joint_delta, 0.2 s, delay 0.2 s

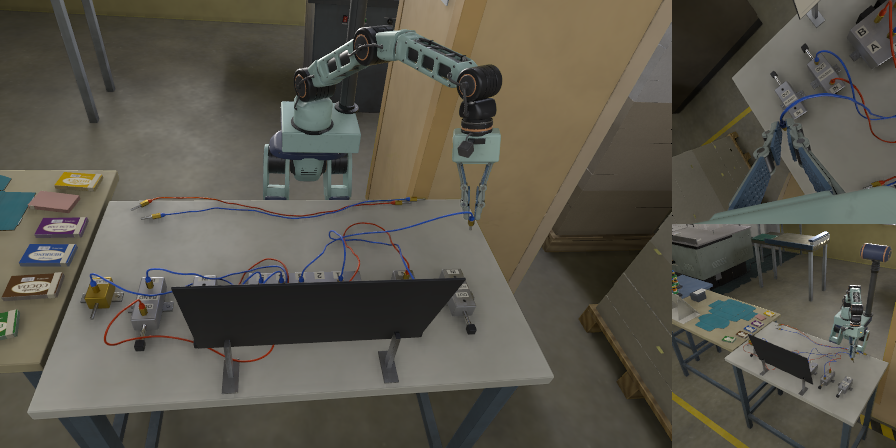R joints -27 45 -1 41 0 74 47, 681 313 1169, 31 13 -94, -32 -92 -24, 11. Torso joints 372. Base. Camera 1406 -137 1809, -72 14 -68, 11 99 9

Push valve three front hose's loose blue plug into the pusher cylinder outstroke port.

R479533475498426405408490
